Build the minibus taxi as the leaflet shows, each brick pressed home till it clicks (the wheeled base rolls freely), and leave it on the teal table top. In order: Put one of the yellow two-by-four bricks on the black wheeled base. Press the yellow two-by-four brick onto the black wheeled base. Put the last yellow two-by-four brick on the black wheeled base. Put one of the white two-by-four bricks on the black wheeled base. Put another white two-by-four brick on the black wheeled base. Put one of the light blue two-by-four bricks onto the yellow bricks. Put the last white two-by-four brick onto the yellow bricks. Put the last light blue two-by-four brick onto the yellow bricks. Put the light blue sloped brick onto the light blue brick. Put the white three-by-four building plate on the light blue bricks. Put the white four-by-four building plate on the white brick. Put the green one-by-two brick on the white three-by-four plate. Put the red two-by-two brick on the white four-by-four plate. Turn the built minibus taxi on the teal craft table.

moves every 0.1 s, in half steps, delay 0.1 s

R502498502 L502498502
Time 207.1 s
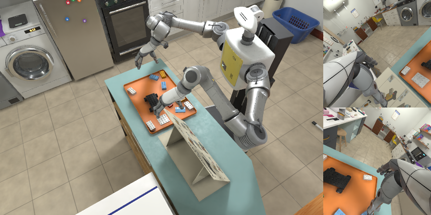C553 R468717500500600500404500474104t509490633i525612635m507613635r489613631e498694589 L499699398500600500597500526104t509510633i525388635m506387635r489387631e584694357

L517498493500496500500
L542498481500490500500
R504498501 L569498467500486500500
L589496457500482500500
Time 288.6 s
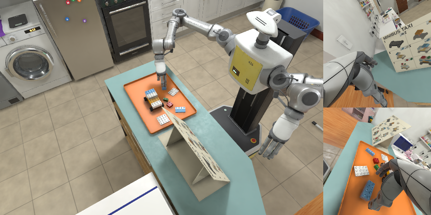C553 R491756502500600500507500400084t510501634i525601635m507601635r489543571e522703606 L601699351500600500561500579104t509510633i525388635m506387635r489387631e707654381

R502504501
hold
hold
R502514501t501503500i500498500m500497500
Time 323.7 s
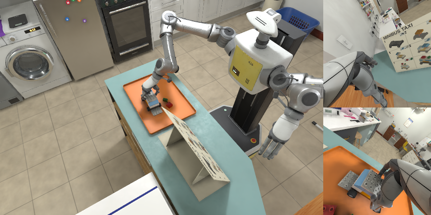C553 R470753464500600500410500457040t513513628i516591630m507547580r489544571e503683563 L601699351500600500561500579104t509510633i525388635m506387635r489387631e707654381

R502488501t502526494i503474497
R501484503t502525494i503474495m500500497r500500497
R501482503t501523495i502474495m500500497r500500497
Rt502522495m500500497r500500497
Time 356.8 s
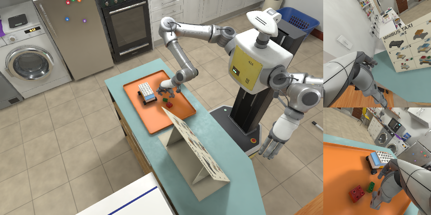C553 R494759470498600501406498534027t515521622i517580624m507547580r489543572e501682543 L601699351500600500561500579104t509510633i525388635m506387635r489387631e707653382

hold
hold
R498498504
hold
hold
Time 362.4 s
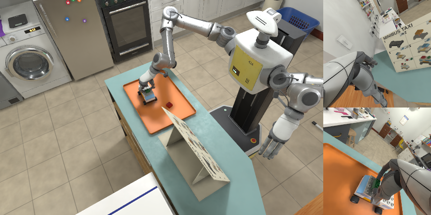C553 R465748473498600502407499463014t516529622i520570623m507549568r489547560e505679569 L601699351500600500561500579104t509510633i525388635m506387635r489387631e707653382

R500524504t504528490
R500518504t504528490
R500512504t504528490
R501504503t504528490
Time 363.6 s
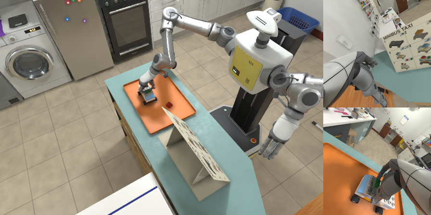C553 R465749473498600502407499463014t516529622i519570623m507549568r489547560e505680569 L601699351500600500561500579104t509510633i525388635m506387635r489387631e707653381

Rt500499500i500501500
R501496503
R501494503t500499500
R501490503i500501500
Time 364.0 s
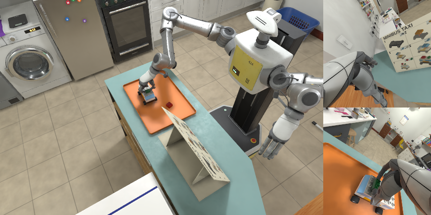C553 R465749473498600502407499463018t516527622i519572623m507549568r489547560e505679569 L601699351500600500561500579104t509510633i525388635m506387635r489387631e707653382

R502482501t500496500i500505500m500500501
R502472501t499492500i498509500m500499506r500498505e504480495
R510464497500498500500t499494500i498507500m500498508r500497507
R525462493500494500500t500498500m500498508r500497507
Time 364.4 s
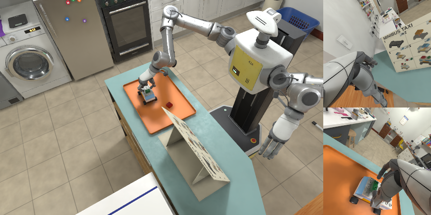C553 R466744473498600502407499462027t515520622i518580623m507547573r489545565e506676569 L601699351500600500561500579104t509510633i525388635m506387635r489387631e707653382

R549472481500486500500i499500500m500500506r500499506
R575486470498476499500i499500500
R593496463498470499500m500501503
R600498461498468499500r500500501e498494484
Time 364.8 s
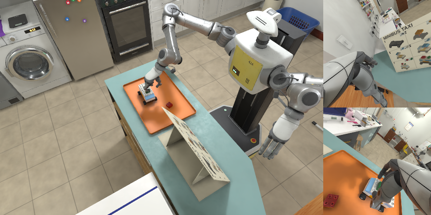C553 R480740467498600501414499448027t515521622i517581623m507547579r489544571e506674569 L601699351500600500561500579104t509510633i525388635m506387635r489387631e707653381

R598510460498468499500e494500482
R591528464499470497500e488514476
R570552472499478497500e483534473
R538574487498488499500e482550480
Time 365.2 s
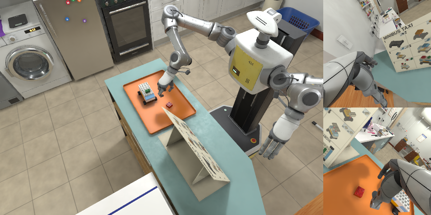C553 R499746459498600500427498432027t515521622i517581623m507547580r489544571e504677564 L601699350500600500561500579104t509510633i525388635m506387635r489387631e707653381

R513578499
R504560502
R501534503
R501514503
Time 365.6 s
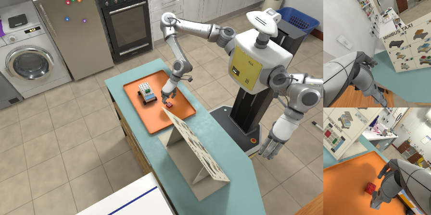C553 R500759459498600499428498431027t515521622i517581623m507547580r489544571e502686562 L601699351500600500561500579104t509510633i525388635m506387635r489387631e707654381

R501502503
hold
hold
R500518500
R500536500
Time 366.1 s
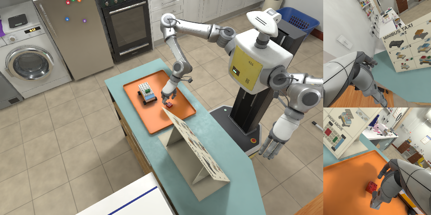C553 R500759459498600499428498431027t515521622i517581623m507547580r489544571e502687562 L601699351500600500561500579104t509510633i525388635m506387635r489387631e707654381

R502540501
R502532501
R501518503
hold
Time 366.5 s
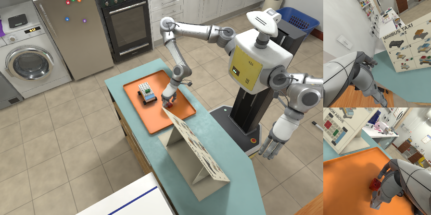C553 R500767458498600499428498431027t515521622i517581623m507547580r489544571e501693561 L601699351500600500561500579104t509510633i525388635m506387635r489387631e707654381

hold
hold
R502500501t500501500i500498500
Rt501504500i501495500
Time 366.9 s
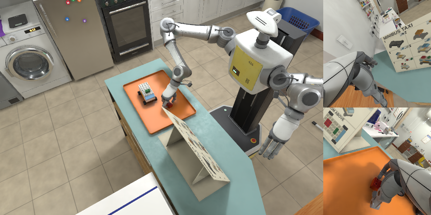C553 R500768458498600499428498431027t515521622i517580623m507547580r489544571e501693561 L601699351500600500561500579104t509510633i525388635m506387635r489387631e707654381

R501500503
Rt501504500i501495500
Rt500504500i500495500
R502492501t500504500
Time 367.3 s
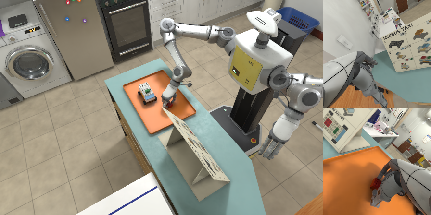C553 R500768458498600499428498431018t516526622i518574623m507547580r489544571e501693561 L601699351500600500561500579104t509510633i525388635m506387635r489387631e707654381

R502466501t500504500i500496500e503468503
R501434503t500504499i501495498
R498404504t501514496i503485493m500500497r500500498
R492386508500502500500t502524492i505476488r500500497
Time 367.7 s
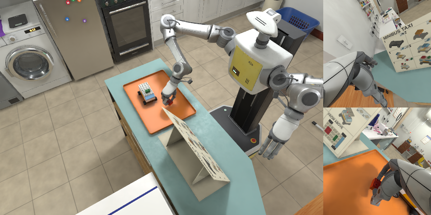C553 R500756458498600499428498431015t516528622i518571623m507547580r489544571e502684563 L601699350500600500561500579104t509510633i525388635m506387635r489387631e707654381

R469392522501506498500t502527490i505475487m500500496r500500497e525426528
R442414541501512498500t502528490i502474487m500500497r500500497e528442542
R418448557500518500500t503527490m500500497r500500497e524470551
R405478567500522500500t503528490m500500497r500500497e519494549
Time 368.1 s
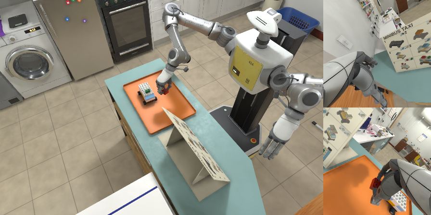C553 R489738466499600499422498437014t516529622i519570623m507547575r489544566e508672572 L601699350500600500561500579104t509510633i525388635m506387635r489387631e707654381

R399494571500524500500t503528489m500500497r500501497e515504543
R399500571499524502500t503528489m500500497r500501497e512508535
R405512567501522503500t503528489m500500497r500501497e506514526
R419524560502520501500t503528489m500500497r500501497e502518516
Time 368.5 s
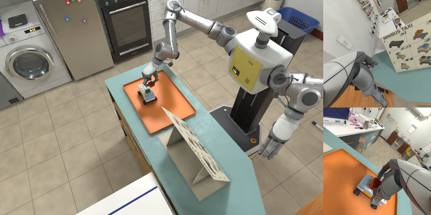C553 R467738480499600499413499451014t516529622i520570623m507548571r489545563e511673580 L601699351500600500561500579104t509510633i525388635m506387635r489387631e707653381

R447536539500514500500t503528489m500500497e497522507
R475540518t504528489m500501498r500501499e493524501
R493524506501502503500t504528489r500501499e494512498
Rt504528489m500501499
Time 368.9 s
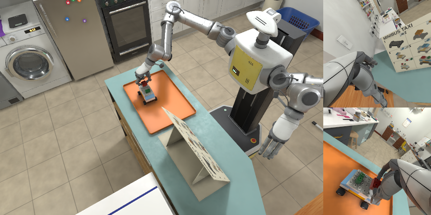C553 R459745486499600499410499457014t516529622i520570623m507548568r489546560e510677581 L601699351500600500561500579104t509510633i525388635m506387635r489387631e707653381

Rt504528489
R502500501499500502500t504528489
R502500501t504528489
Rt504528489
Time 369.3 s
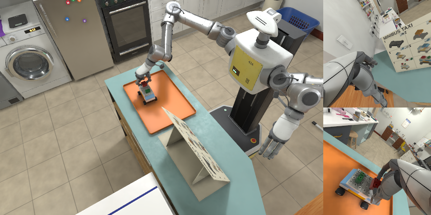C553 R459745485498600499410498457014t516529622i520570623m507549568r489546560e510677581 L601699351500600500561500579104t509510633i525388635m506387635r489387631e707653381

Rt504528489
Rt504528489
Rt504528489
R502496501
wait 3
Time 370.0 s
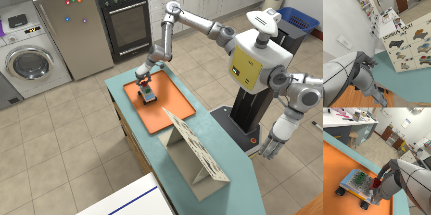C553 R459745485498600499410498457014t516529622i520570623m507549568r489546560e510677581 L601699351500600500561500579104t509510633i525388635m506387635r489387631e707653381

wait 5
R501498503504508500500
R501500503510514502500
R501506503
R501512503
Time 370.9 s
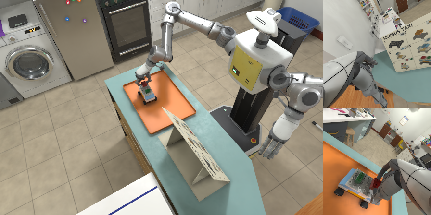C553 R459746486497600504407499462014t516529622i520570623m507549568r489546560e509677579 L601699351500600500561500579104t509510633i525388635m506387635r489387631e707653381

R501512503
R501508503
R500506500
R500506500
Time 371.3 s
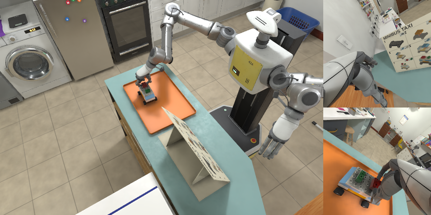C553 R459748486498600504407499462014t516529622i520570623m507549568r489546560e509678578 L601699351500600500561500579104t509510633i525388635m506387635r489387631e707653381

R502518501
R501530503
R501530503
R500522504t503528490
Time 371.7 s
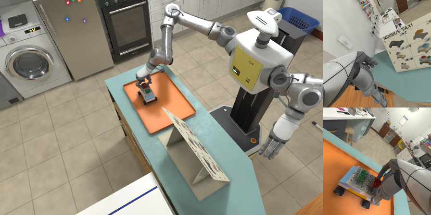C553 R459750485497600503407498462014t516529621i520570622m507549568r489546560e508680578 L602699351500600500561500579104t509510633i525388635m506387635r489387631e707653381

R500510504t503528491
R500498504t503528491
R500496504t503528491
Rt503528490
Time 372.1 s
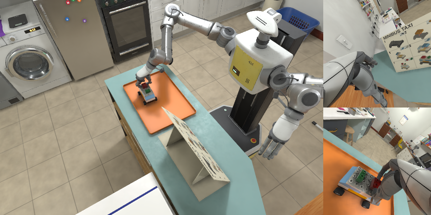C553 R459749485497600504407499462014t516529622i520570623m507549568r489546560e508679578 L601699350500600500561500579104t509510633i525388635m506387635r489387631e707654381

Rt503528489
Rt503528489i504474486
Rt503528489
Rt503528489
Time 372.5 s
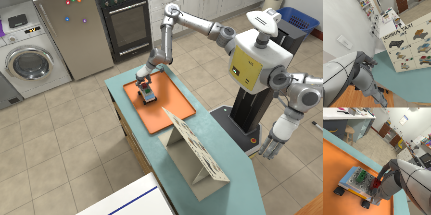C553 R459749486497600504407499462015t516529622i518570623m507549568r489546560e508679578 L601699351500600500561500579104t509510633i525388635m506387635r489387631e707653381

R503500503t503528489
Rt502528489
Rt502528489
Rt502528489
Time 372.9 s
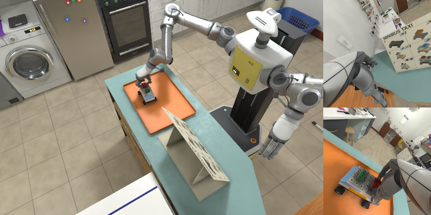C553 R459749486497600504407499462015t516529622i518570623m507549568r489546560e509679578 L601699351500600500561500579104t509510633i525388635m506387635r489387631e707653381

Rt502528489
Rt502528489
Rt501515496i503486494
R501498503t500499500i500499500
Ri500501500
R501496503t500499500
R502494501
R502490501t500499500i500500499
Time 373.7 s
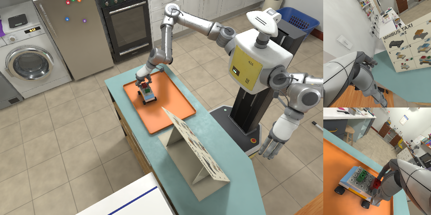C553 R459749486498600504407499462018t516527622i518572623m507549568r489546560e509679579 L601699351500600500561500579104t509510633i525388635m506387635r489387631e707653381

R502482501t499496500i499504500m500500501r500500501
R502472501t499492500i499509500m500499506r500498505
R503464497t499494500r500497507e504478495
R507460488498498499500t500498500m500500506r500497507
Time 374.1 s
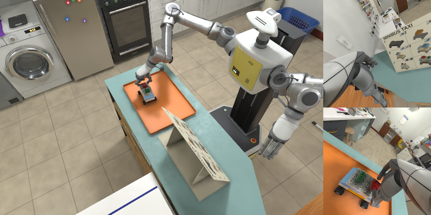C553 R459745486498600504407499462026t515521622i517579623m507548571r489545563e509676579 L601699351500600500561500579104t509510633i525388635m506387635r489387631e707653381

R514466476497498497500i500501500m499500506r500499506
R518480466495496496500m499499506
R515490469494496498500i500499500m500499504r500501503
R508496486496498498500
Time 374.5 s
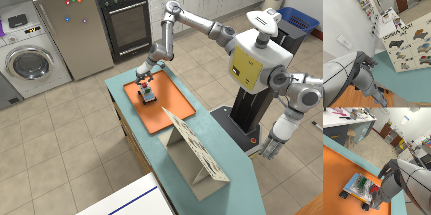C553 R462739480499600501408500460027t515521622i517581623m506547579r489543570e509674576 L601699351500600500561500579104t509510633i525388635m506387635r489387631e707653381

Rm500500501r500500501
hold
hold
Rt500499501i500502502m500500501
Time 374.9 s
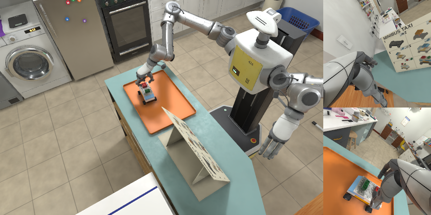C553 R463739479500600500408500460027t515521622i517580623m506547580r489543572e509674576 L601699351500600500561500579104t509510633i525388635m506387635r489387631e707653381

Rt498494506i501509508m500501512
Rt496484511i502520512m499515537
Rt495475510i506525509m499539550
Rt496477505i507517504m501561539
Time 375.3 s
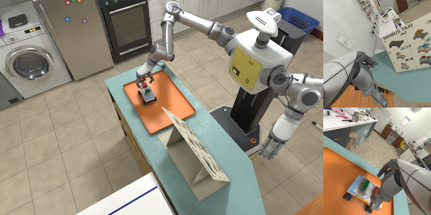C553 R463739479500600500408500460061t511505633i519602636m505561618r489543572e509674576 L601699351500600500561500579104t509510633i525388635m506387635r489387631e707653381

Ri503509500m501550517
Rt499494498i503504499m501529502
Rt500498499
hold
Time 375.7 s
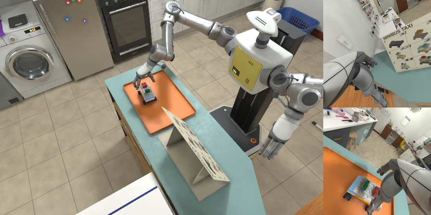C553 R463739479500600500408500460104t509491633i524610636m506612635r489543572e509674576 L601699351500600500561500579104t509510633i525388635m506387635r489387631e707653381

R502504501t500503501i501499500m500495500
R501516503t501507501i501498500
R501528503t501507501m500495500
R501536503m500495500
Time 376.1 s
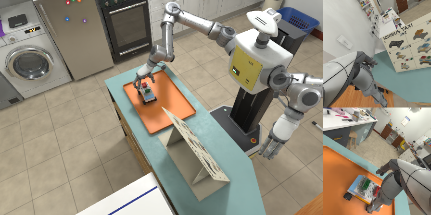C553 R463742479500600500408500460093t510497634i525604637m506608635r489543572e508676575 L601699351500600500561500579104t509510633i525388635m506387635r489387631e707653381

R501536503t501503500i500504498m500495500
R501536503t501504500i500504498m500495500
R502532501i500509498m500495500
R502528501t501504500m500495500e495508491
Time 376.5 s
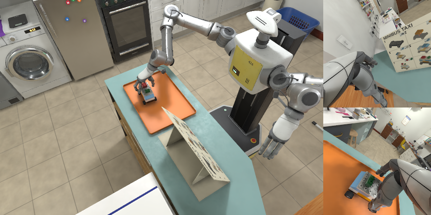C553 R463750479500600500408500460086t511501634i525605637m506601635r489543572e507680575 L601699351500600500561500579104t509510633i525388635m506387635r489387631e707653381

R502520501t501504500m500495500e496506494
R501516503m500495500
R501510503t501504500m500495500
Rt501504500m500495500
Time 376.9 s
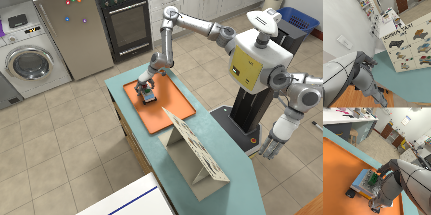C553 R462753479499600500408500460081t511506634i525610636m506595635r489543570e506681574 L601699351500600500561500579104t509510633i525388635m506387635r489387631e707653381

Rm500495500
Rt501504500m500495500
Rm501495500
Rt501504500m501495500
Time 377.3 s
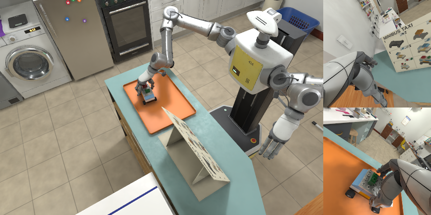C553 R462753479499600500408499460073t512510634i525610636m507589635r489543570e506681574 L601699351500600500561500579104t509510633i525388635m506387635r489387631e707653381

Rm501500500
R503508503t499500500m500499500
Rt500510499i500496501m499494499r500500499
Rt501521498i500490503m499488498r500500497
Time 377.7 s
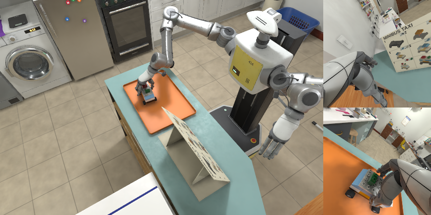C553 R462753479499600500408499460071t512511634i525609636m507588635r489544570e506681574 L601699351500600500561500579104t509510633i525388635m506387635r489387631e707653381

Rt502529496i500488503m499485497
Rt502528496r500500497
Rt502528495i500494500m500484496r500500497
Rt501527495i500496500m500483496
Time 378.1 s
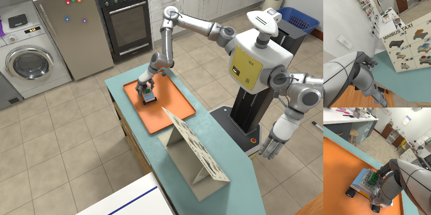C553 R463754479500600500409500460062t513515634i525596639m507589635r489544566e506681574 L602699351500600500561500579104t509510633i525388635m506387635r489387631e707653381

Rt501526495r500501497
Rt501526495m499482496r500501497
Rt501525495
R499506502500502500500t501525495r500501497
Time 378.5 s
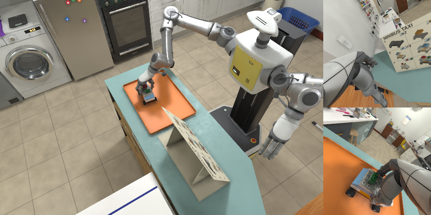C553 R463754479500600500409500460060t513515634i525594639m507589635r489545562e506681574 L601699351500600500561500579104t509510633i525388635m506387635r489387631e707653381

Rt501526495
Rt501526495r500501498
Rt501526495
R498502504t501526495
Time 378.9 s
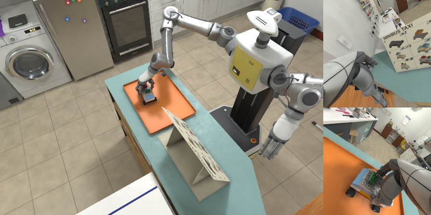C553 R463754479499600500408500460060t513515634i525594639m507589635r489546560e506681574 L601699351500600500561500579104t509510633i525388635m506387635r489387631e707653381

R498494504t501526496
R497478512500494500500t501525496
R498456525500482500500t500525496
R496450546498468499500t500523496m500480495
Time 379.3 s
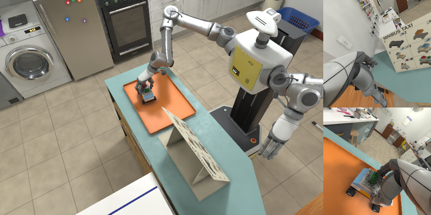C553 R462750481500600501411500455059t513517634i525594639m506590636r489546560e508679578 L601699350500600500561500579104t509510633i525388635m506387635r489387631e707653381

R492468566498454499500t500523496m500479495
R488486577500446500500t500523496
R484496580500442500500t500523495
R485498578501442498500t499523495
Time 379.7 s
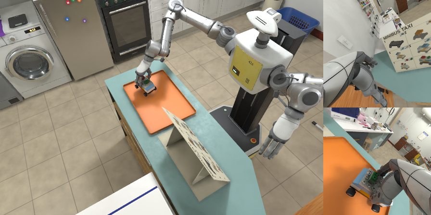C553 R459746496500600501434500425060t513517634i525594639m507590636r489546560e516676592 L601699351500600500561500579104t509510633i525388635m506387635r489387631e707653382

R487498579500442500500t499523496
R489496580498442499500t499523496
R488496577498442499500t499523496
R488496577501442498500t499523496e498512504
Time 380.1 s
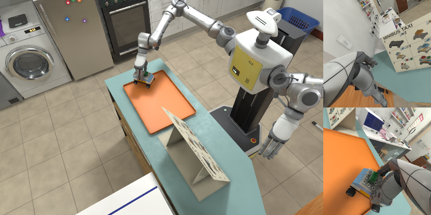C553 R456746513499600500471500404060t513516634i525594639m507590636r489546560e521677599 L601699351500600500561500579104t509510633i525388635m506387635r489387631e707653381

R488496575501440498500t499523496e492514494
R490494576501440498500t499523495
R490496576501442498500t499523495
R488502575501442498500t499523496
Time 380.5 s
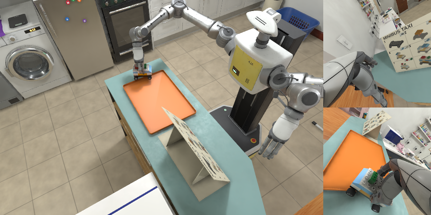C553 R453746529499600500514500401059t513517634i525594639m507590636r489546560e520680598 L601699351500600500561500579104t509510633i525388635m506387635r489387631e707653381

R488512575501440498500t498523496
R491528563501450498500t498523496
R497542540503470499500t498523496
R501540520503486499500t498523496e482514480
